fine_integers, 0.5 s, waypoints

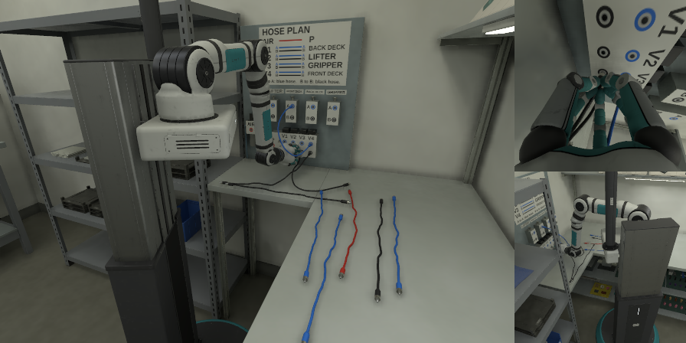R 429 596 95, 65 74 -20, 66 -41 63, 10, tips 0 -13 146, 13 -4 146, 8 11 147, -8 10 146, -12 -4 146. Base. Camera 224 -713 530, 1 93 -37, 100 -2 -2
42914,59558,9534,-16934,-16481,-19170,1028,0,-1315,14620,1251,-419,14648,788,1067,14655,-838,996,14632,-1189,-377,14624,0,0,0

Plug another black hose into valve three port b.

43328,60796,9998,-16804,-16441,-19216,679,0,-1312,14618,1159,-411,14717,801,1063,14658,-93,-788,13495,-1010,855,14270,4,3,1
